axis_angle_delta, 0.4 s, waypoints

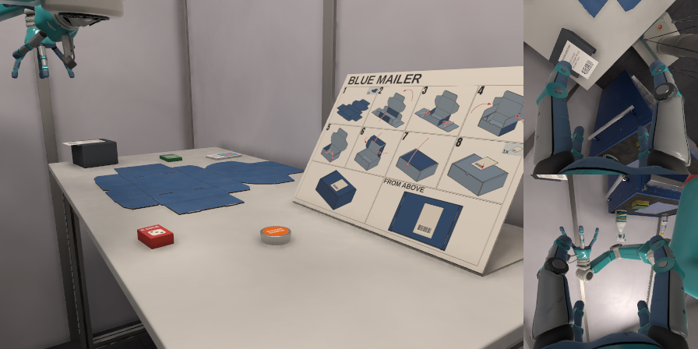R 323 115 367, -33 93 -15, -70 -14 70, 126, tips 0 -73 123, 72 0 123, 0 72 123, -72 0 123. L 347 444 287, 0 0 -100, 0 -100 0, 126, tips 0 73 123, 73 0 123, 0 -73 123, -73 0 123. Base. Camera 248 -930 244, 50 84 -21, 85 -52 -2

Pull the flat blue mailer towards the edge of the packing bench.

right position: 1.6 -5.4 -9.0; rotation: -0.57 -0.77 0.28 33.8; thumb: 0.0 0.0 0.0; index: 0.0 0.0 0.0; middle: 0.0 0.0 0.0; ring: 0.0 0.0 0.0
left position: 0.0 0.0 0.0
base: 0.0 0.0 0.0
